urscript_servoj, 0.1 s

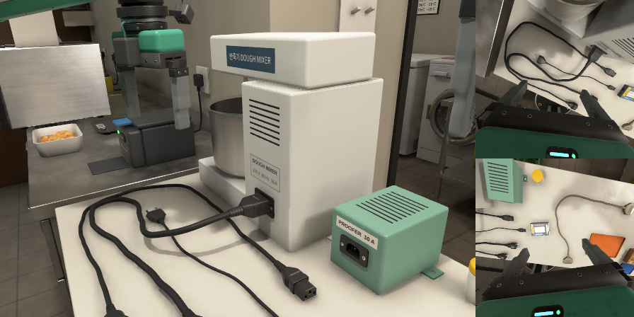R joints 111 55 -98 95 103 -98 40, 597 -345 273, 0 0 -100, 0 -100 0, 110. L joints 95 29 -86 87 94 -97 59, 640 120 213, 0 0 -100, 0 -100 0, 110. Torso joints 631. Camera 325 -323 338, 70 62 -36, 65 -76 -4
servoj([1.9440, 0.9583, -1.7160, 1.6628, 1.7958, -1.7090, 0.7052]) # right
rq_move(0) # right
servoj([1.6664, 0.5013, -1.4972, 1.5214, 1.6465, -1.6927, 1.0292]) # left
rq_move(0) # left
set_torso([0.631])

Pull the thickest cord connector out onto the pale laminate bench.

servoj([1.9437, 0.9591, -1.7159, 1.6638, 1.7968, -1.7091, 0.7055]) # right
servoj([1.6668, 0.4992, -1.4976, 1.5186, 1.6470, -1.6939, 1.0284]) # left
rq_move(39) # left
